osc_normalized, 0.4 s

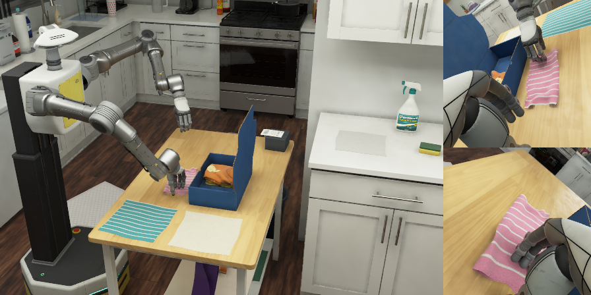R 638 -115 22, 0 -4 -100, 2 100 -4, 47, tips 13 19 134, 25 83 136, 6 82 135, -11 83 132. L 574 231 172, 0 0 -100, -57 82 0, 40, tips 14 -23 134, 25 -79 135, 7 -79 135, -11 -79 131. Base. Camera 1264 -2031 1245, -19 87 -45, 98 21 0

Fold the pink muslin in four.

[-0.001, 0.004, -0.025, 0.000, 0.000, 0.000, 0.09, 0.000, 0.000, 0.000, 0.000, 0.000, 0.000, 0.000, 0.000, 0.000, 0.000, 0.000, 0.000, 0.000, 0.000, 0.000, 0.000, 0.000, 0.000, 0.24, 0.000, 0.000, 0.000, 0.000, 0.000, 0.000, 0.000, 0.000, 0.000, 0.000, 0.000, 0.000, 0.000, 0.000, 0.000]
